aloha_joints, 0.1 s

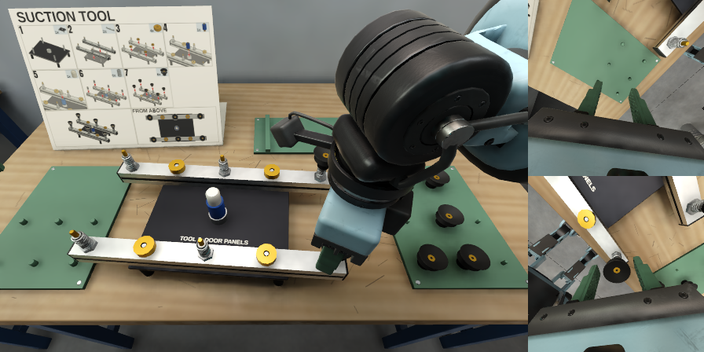R joints 129 30 -83 130 -75 94 37, 338 -88 992, 0 0 -100, 90 -44 0, 58. L joints 121 74 -72 116 100 -108 -25, 418 389 1017, 0 0 -100, -93 -37 0, 46. Torso joints 383. Base. Head 0 50. Camera 200 0 1281, 65 0 -76, 0 -100 0
[2.103, 1.300, -1.250, 2.022, 1.737, -1.882, -0.439, 0.42, 2.255, 0.530, -1.445, 2.263, -1.309, 1.636, 0.638, 0.52, 0.383, 0.000, 0.000, 0.000, -0.001, 0.869]

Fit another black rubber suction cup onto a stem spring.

[2.103, 1.300, -1.250, 2.022, 1.737, -1.882, -0.439, 0.42, 2.286, 0.537, -1.410, 2.245, -1.257, 1.664, 0.623, 0.52, 0.383, 0.000, 0.000, 0.000, -0.001, 0.870]
